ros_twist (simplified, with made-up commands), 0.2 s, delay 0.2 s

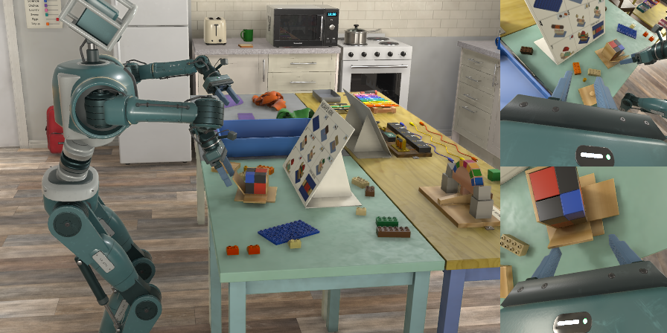R 455 -69 67, 44 -13 -89, -30 -96 -1, 90. L 529 287 250, 42 -71 -56, -86 -51 0, 42. Base. Camera 82 -2049 797, 21 92 -32, 98 -22 1

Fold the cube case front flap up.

right_twist: {linear: {x: 0.048, y: -0.012, z: 0.008}, angular: {x: 0.00, y: 0.00, z: 0.00}}
right_gripper: {position: 0.090}
left_twist: {linear: {x: 0.000, y: 0.000, z: 0.000}, angular: {x: 0.00, y: 0.00, z: 0.00}}
left_gripper: {position: 0.042}
cmd_vel: {linear: {x: 0.000, y: 0.000}, angular: {z: 0.00}}
